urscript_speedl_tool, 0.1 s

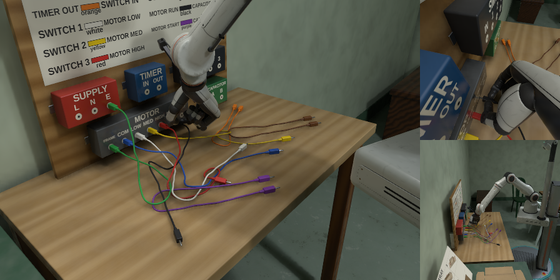R -111 453 927, -55 83 13, 66 32 68, 0, tips 26 51 154, 26 79 156, 9 65 88, -14 62 80, -31 59 72. Base. Camera 497, -2 48 88, 100 4 0

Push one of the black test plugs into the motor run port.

speedl(in_tool([0.000, 0.000, 0.000, 0.00, 0.00, 0.00]), a=5)
rq_move(255)
set_thumb([0.003, 0.021, -0.015])
set_index([0.005, -0.020, -0.015])
set_middle([0.000, 0.000, 0.000])
set_ring([0.000, 0.000, 0.000])
set_little([0.000, 0.000, 0.000])
set_base([0.000, 0.000, 0.00])
